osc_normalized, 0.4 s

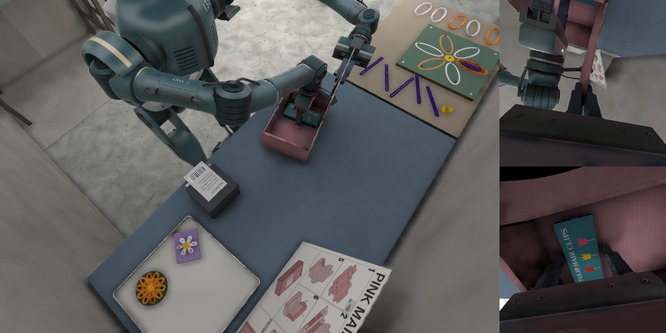R 426 138 23, -1 0 -100, 13 -99 0, 74. L 501 188 191, 10 -96 -26, 99 11 -3, 6. Base. Camera 614 -436 782, -27 35 -90, 83 56 -4

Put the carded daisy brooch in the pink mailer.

[0.023, -0.130, 0.519, 0.001, -0.002, -0.056, -0.34, 0.000, 0.000, 0.000, 0.000, 0.000, 0.000, 0.90, 0.000, 0.000, 0.000]
